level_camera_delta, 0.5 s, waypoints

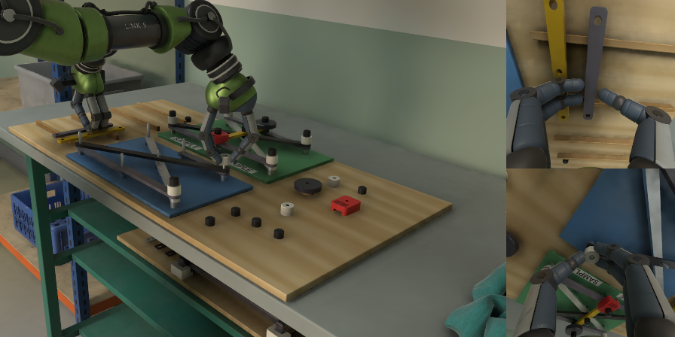R -36 358 966, -5 100 0, -100 -5 2, 11, tips 0 -15 145, 12 13 146, -12 13 146. L -358 403 1221, 0 100 0, -69 0 73, 18, tips 0 19 130, 12 -17 130, -12 -17 131. Base. Camera 429, 1 37 93, 100 -4 0

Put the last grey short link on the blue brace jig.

R500509500500500500489t500511496i500491497m500492497 L500500500500500500499t500500500i500500499m500500500 B500500500
